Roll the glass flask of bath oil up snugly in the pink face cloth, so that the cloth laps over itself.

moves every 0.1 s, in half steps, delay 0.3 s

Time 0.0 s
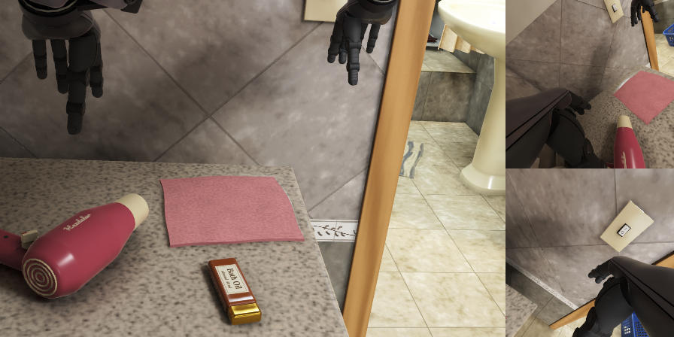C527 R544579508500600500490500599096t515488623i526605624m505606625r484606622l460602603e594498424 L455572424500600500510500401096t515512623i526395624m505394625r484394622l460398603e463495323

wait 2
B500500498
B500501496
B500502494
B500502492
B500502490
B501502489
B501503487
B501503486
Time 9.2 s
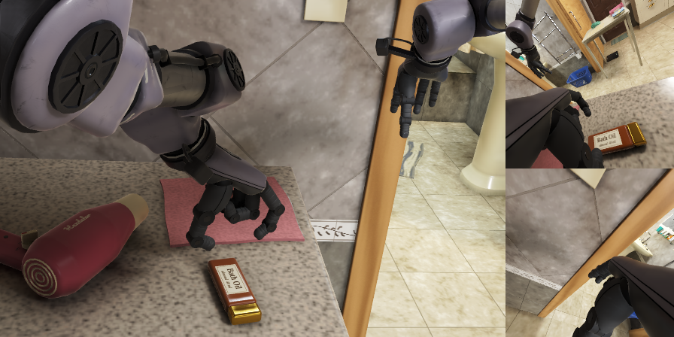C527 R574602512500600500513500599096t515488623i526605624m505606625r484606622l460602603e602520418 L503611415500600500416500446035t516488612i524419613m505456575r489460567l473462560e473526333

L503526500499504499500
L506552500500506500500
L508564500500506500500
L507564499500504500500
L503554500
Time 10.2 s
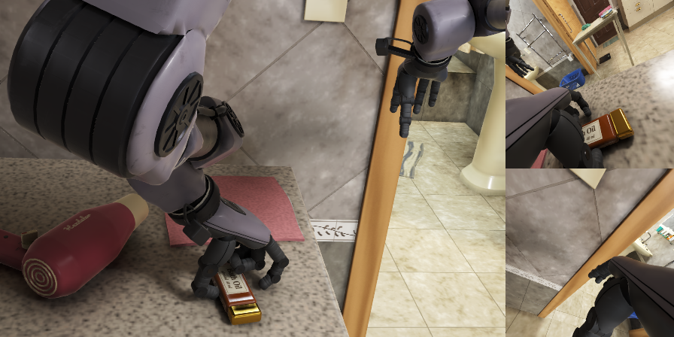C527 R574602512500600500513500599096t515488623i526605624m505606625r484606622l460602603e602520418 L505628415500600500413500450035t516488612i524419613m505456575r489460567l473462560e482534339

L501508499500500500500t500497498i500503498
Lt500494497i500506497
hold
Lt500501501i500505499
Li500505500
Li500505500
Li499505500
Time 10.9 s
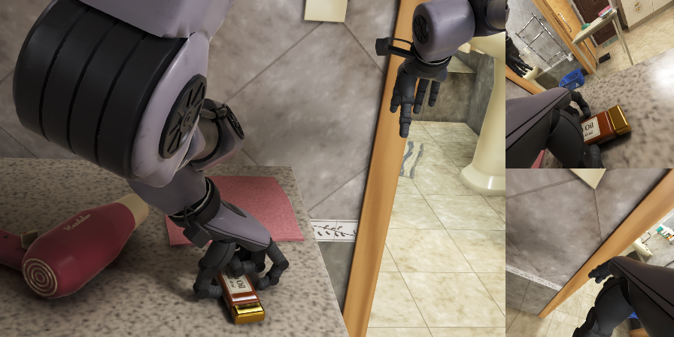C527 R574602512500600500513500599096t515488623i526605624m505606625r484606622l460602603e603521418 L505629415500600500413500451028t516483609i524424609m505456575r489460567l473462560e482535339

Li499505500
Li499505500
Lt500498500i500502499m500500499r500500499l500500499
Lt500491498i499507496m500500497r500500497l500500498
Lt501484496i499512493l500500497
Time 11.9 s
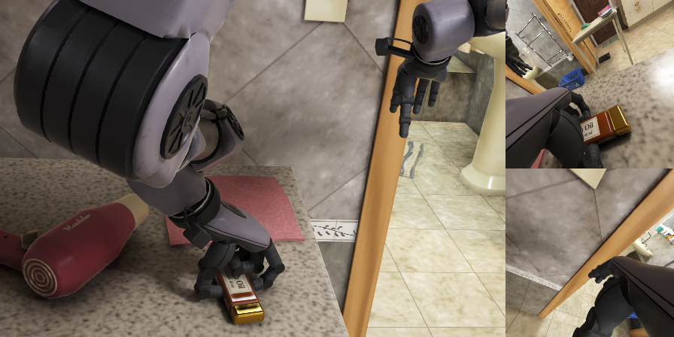C527 R574602512500600500513500599096t515488623i526605624m505606625r484606622l460602603e602520418 L505629414500600500413500451022t515482609i523432609m505456571r489460563l473462557e482534339

L501498501
L499472511m500500497r500499498l500499498
L497444530500502500500
L492440562500504500500m500500497r500499498l500499498
L487456590500506500500
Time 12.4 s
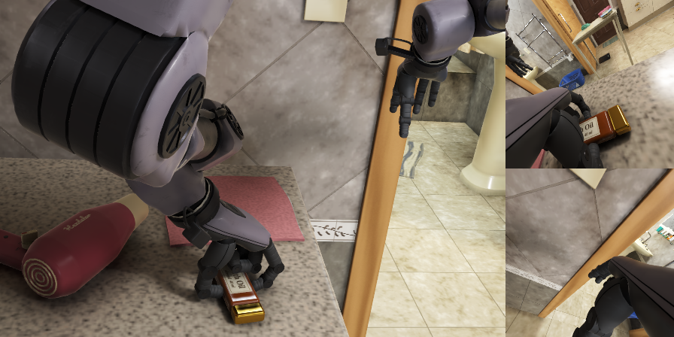C527 R574602512500600500513500599096t515488623i526605624m505606625r484606622l460602603e602521418 L505628415500600500413500451022t515481609i523432610m505456567r489460558l473462554e481534339

L488476608500508500500
L485490611500508500500i498519490m500499499r500498499l500499499
L486498613500508500500
L486500615500508500500
L488504614500508500500
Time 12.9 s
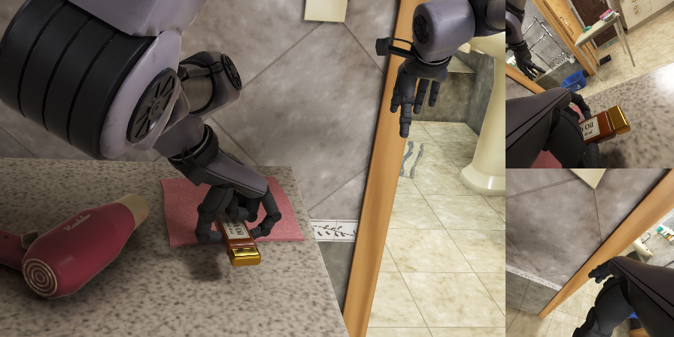C527 R574602512500600500513500599096t515488623i526605624m505606625r484606622l460602603e602521418 L503618434500600500411500455022t515481609i523432610m505456563r488459556l473461552e477538355

L488508608500506500500
L489514592501504501500
L491518573
L495514542
hold
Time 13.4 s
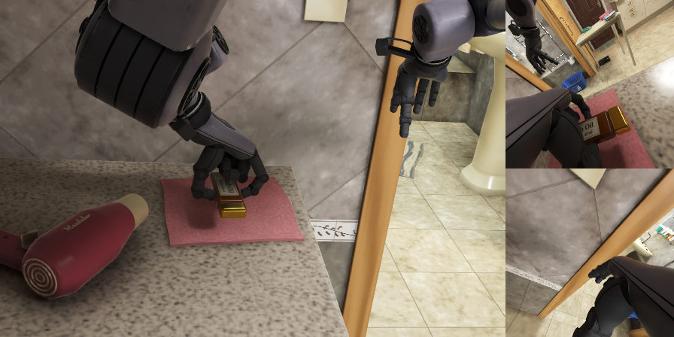C527 R574602512500600500513500599096t515488623i526605624m505606625r484606622l460602603e602521418 L499619463501600500408501461022t515481609i523432610m505455563r488457556l472460551e483542384

hold
hold
L501506486
L501510475
L500508476
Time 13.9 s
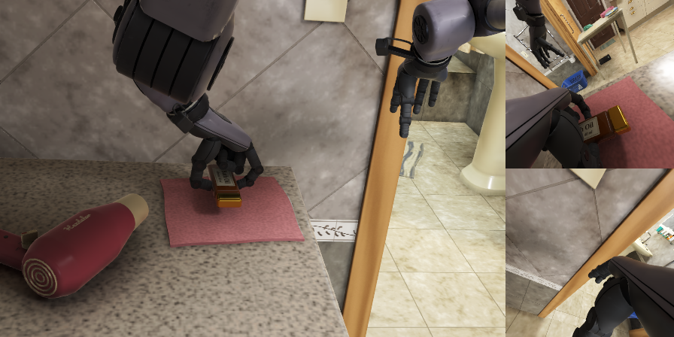C527 R574602512500600500513500599096t515488623i526605624m505606625r484606622l460602603e602520418 L498621470500600500408500461022t515481609i523432610m505455563r488457556l472460551e485542390

L500502492
hold
hold
L500500500
L500504500
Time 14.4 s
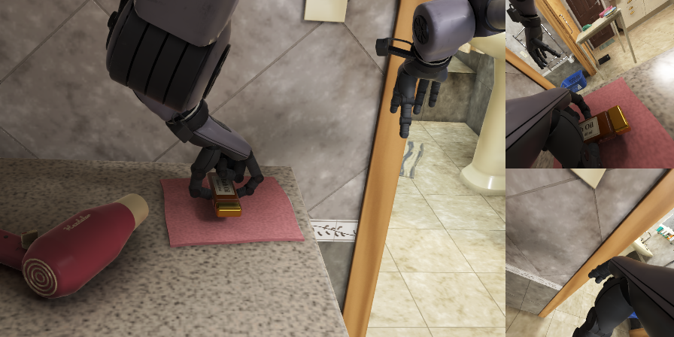C527 R574602512500600500513500599096t515488623i526605624m505606625r484606622l460602603e602520418 L498623466500600500408500461022t515481609i523432610m505455563r488457556l472460551e485542387

L500508500
L500512500
L500512500
L500512500
L500512500
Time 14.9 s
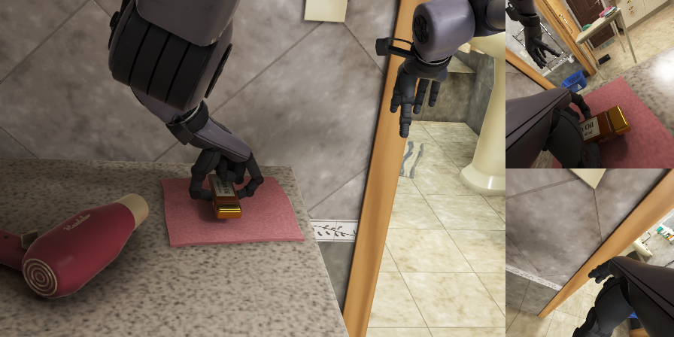C527 R574602512500600500513500599096t515488623i526605624m505606625r484606622l460602603e602520418 L498624466500600500408500461022t515481609i523432610m505455563r488457556l472460551e485542387

L500512500
L500510500
hold
L500502500t502482494
hold
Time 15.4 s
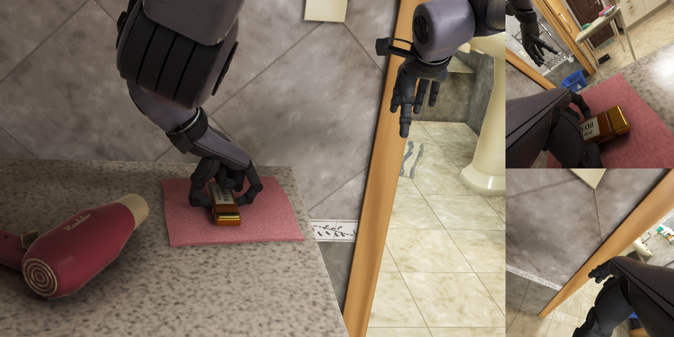C527 R574602512500600500513500599096t515488623i526605624m505606625r484606622l460602603e602520418 L498628466500600500408500461022t515481609i523432610m505455563r488457556l472460551e486542389

hold
L500500500
hold
hold
hold
L500500500
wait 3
Lt502483495i499519491
Lt501492498i499509497
Lt500500499i500501500
Lt500501500i500499500
Lt500501500
Lt500501500i500499500
Lt500502500i500499500
Lt500505501i500494500m500500501r500501501l500500501
Lt501506502i501491499m500501505r500502505l500501504
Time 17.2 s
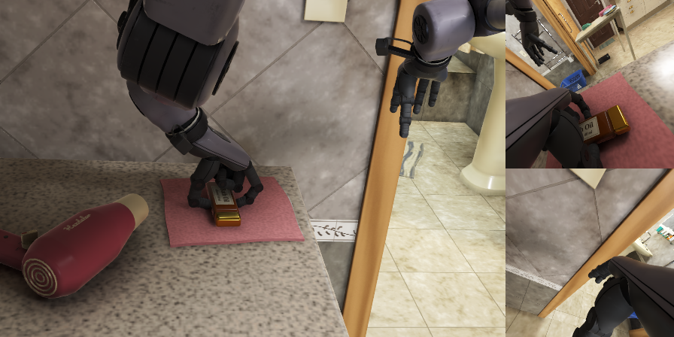C527 R574602512500600500513500599096t515488623i526605624m505606625r484606622l460602603e602520418 L498627466500600500408500461025t515482609i523430611m505455563r488457556l472460551e486542389

Lt501503501i501494499m500501506r500503506l501502505
Lt500500499i500498499m500500506r500502507l500502505
Lt500498498i500501500m500500506r500501505l500501504
Lt500497497m500500505r500500504l500500503
Lt500498499
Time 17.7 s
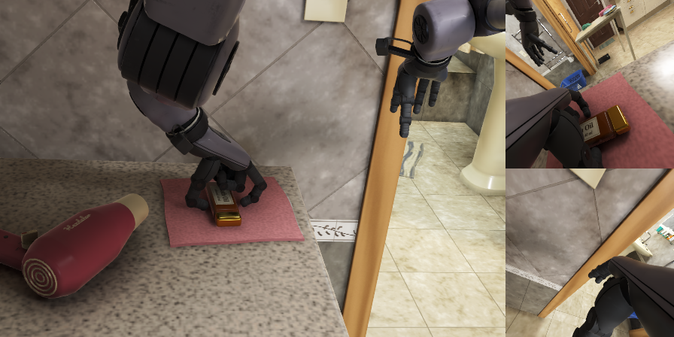C527 R574602512500600500513500599096t515488623i526605624m505606625r484606622l460602603e602520418 L498627467500600500408500461033t515487610i524422610m505456568r489460561l473462556e486542389

Lm500500502
L500488500
L500468500
L504460502500506500500
L510470505497516500500
